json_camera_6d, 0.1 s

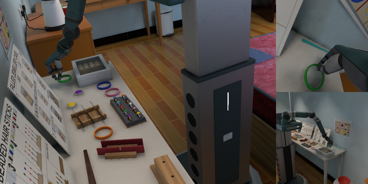R -379 -69 1422, 12 87 47, -99 5 16, 0, tips 14 39 125, 16 55 125, 7 44 65. Base. Camera 615, -14 -87 -47
{"arm": {"position": [-0.379, -0.069, 1.422], "rotation": [-0.115, 0.487, -0.866, -0.986, 0.052, 0.161], "gripper": 0.000, "thumb": [0.014, 0.039, 0.125], "index": [0.016, 0.055, 0.125], "middle": [0.007, 0.044, 0.065]}, "base": [0.000, 0.000, 0.000]}

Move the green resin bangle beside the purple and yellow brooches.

{"arm": {"position": [-0.381, -0.078, 1.417], "rotation": [-0.114, 0.486, -0.866, -0.985, 0.056, 0.161], "gripper": 0.000, "thumb": [0.015, 0.045, 0.123], "index": [0.017, 0.049, 0.124], "middle": [0.007, 0.044, 0.067]}, "base": [0.000, 0.000, 0.000]}
